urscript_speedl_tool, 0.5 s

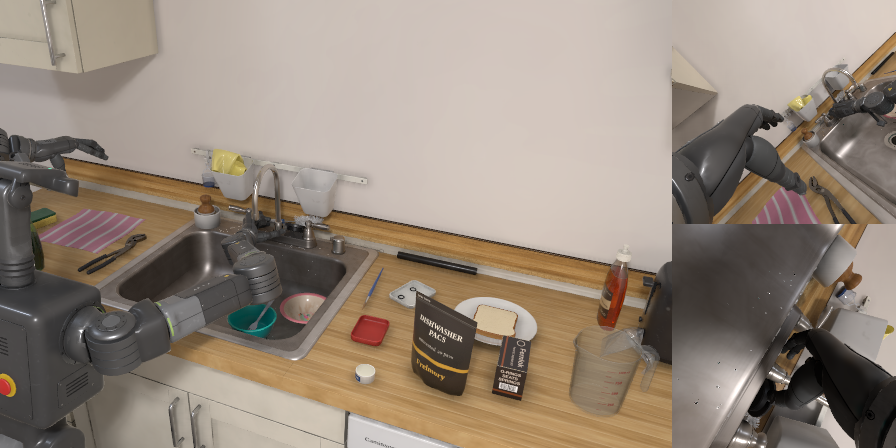R -172 820 1622, 76 9 64, -64 0 76, 62, tips 15 8 124, 23 87 126, 6 84 125, -10 40 62, -22 40 56. L -627 574 1426, 41 84 37, -62 55 -57, 96, tips 15 12 123, 21 -106 124, 4 -106 125, -13 -107 122, -28 -104 102. Base. Camera 865, 1 45 90, 100 -2 0

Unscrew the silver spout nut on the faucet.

speedl(in_tool([-0.001, -0.025, -0.021, 0.29, 0.00, 0.02]), a=5) # right
rq_move(29) # right
set_thumb([0.000, -0.012, 0.000]) # right
set_index([0.000, 0.008, 0.000]) # right
set_middle([0.000, 0.015, 0.000]) # right
set_ring([0.000, -0.001, 0.006]) # right
set_little([-0.001, 0.000, 0.002]) # right
speedl(in_tool([0.000, 0.000, 0.000, 0.00, 0.00, 0.00]), a=5) # left
rq_move(0) # left
set_thumb([0.000, 0.000, 0.000]) # left
set_index([0.000, 0.000, 0.000]) # left
set_middle([0.000, 0.000, 0.000]) # left
set_ring([0.000, 0.000, 0.000]) # left
set_little([0.000, 0.000, 0.000]) # left
set_base([0.000, 0.000, 0.000])
